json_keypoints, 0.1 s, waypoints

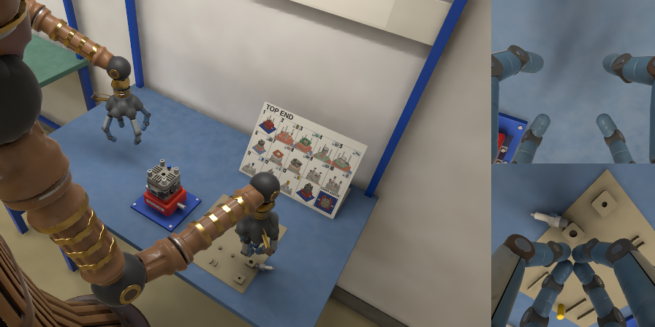R 580 -288 93, 0 0 -100, -33 94 0, 11, tips 0 -17 176, 12 -1 175, 0 14 176, -13 -1 175. L 499 396 115, 0 0 -100, -1 100 0, 101, tips 0 60 179, 61 0 179, 0 -60 179, -60 0 179. Base. Camera 73 -745 1108, 49 52 -69, 78 -62 9
{"right": {"points": [579.6, -288.2, 212.6, 585.1, -302.7, 92.6, 574.6, -273.1, 92.7], "thumb": [0.0, -17.4, 176.4], "index": [12.5, -0.6, 175.3], "middle": [-0.1, 13.6, 175.6], "ring": [-12.9, -0.6, 175.4]}, "left": {"points": [499.7, 396.3, 234.9, 498.6, 456.7, 114.9, 499.9, 335.7, 115.0], "thumb": [0.0, 60.3, 178.6], "index": [60.6, 0.5, 179.0], "middle": [-0.2, -60.3, 178.6], "ring": [-60.4, 0.4, 178.8]}, "base": [0.0, 0.0, 0.000]}

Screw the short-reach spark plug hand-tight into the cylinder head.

{"right": {"points": [578.8, -288.2, 212.6, 582.9, -297.1, 92.6, 576.2, -278.3, 92.6], "thumb": [0.0, -12.0, 178.9], "index": [8.8, -0.1, 179.1], "middle": [-0.1, 9.1, 179.4], "ring": [-9.3, 0.0, 179.1]}, "left": {"points": [499.2, 395.8, 234.8, 498.7, 456.6, 115.0, 499.5, 335.8, 114.6], "thumb": [0.0, 60.4, 178.6], "index": [61.5, 0.5, 179.0], "middle": [-0.2, -60.0, 178.6], "ring": [-60.5, 0.4, 178.7]}, "base": [0.1, 0.0, 0.000]}
